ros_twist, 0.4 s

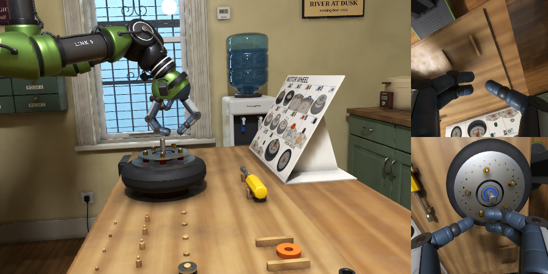R 471 15 142, 0 0 -100, -99 11 0, 16, tips 0 -17 130, 12 16 131, -12 16 131. L 444 360 169, 0 0 -100, 49 87 0, 16, tips 0 17 129, 12 -16 131, -12 -16 131. Base. Camera 486 -800 284, 7 98 -18, 100 -8 -4

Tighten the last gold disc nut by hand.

right_twist: {linear: {x: 0.004, y: 0.014, z: -0.020}, angular: {x: 0.01, y: 0.00, z: 0.36}}
right_gripper: {position: 0.016}
right_thumb: {thumb_x: 0.000, thumb_y: 0.000, thumb_z: 0.000}
right_index: {index_x: 0.000, index_y: 0.000, index_z: 0.000}
right_middle: {middle_x: 0.000, middle_y: 0.000, middle_z: 0.000}
left_twist: {linear: {x: 0.000, y: 0.000, z: 0.000}, angular: {x: 0.00, y: 0.00, z: 0.00}}
left_gripper: {position: 0.016}
left_thumb: {thumb_x: 0.000, thumb_y: 0.000, thumb_z: 0.000}
left_index: {index_x: 0.000, index_y: 0.000, index_z: 0.000}
left_middle: {middle_x: 0.000, middle_y: 0.000, middle_z: 0.000}
cmd_vel: {linear: {x: 0.000, y: 0.000}, angular: {z: 0.000}}
